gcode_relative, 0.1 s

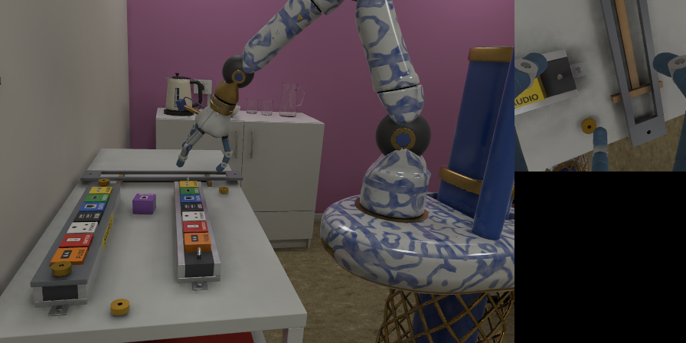R 464 -276 954, 31 -33 -89, -71 -70 2, 112, tips 0 -64 146, 55 32 147, -56 32 147. Base. Camera 601 730 1214, -28 -92 -28, -96 27 6

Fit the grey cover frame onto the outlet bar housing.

G91 G1 X7.4 Y-10.2 Z-0.2 A1.8 B2.1 C4.2 S112.3
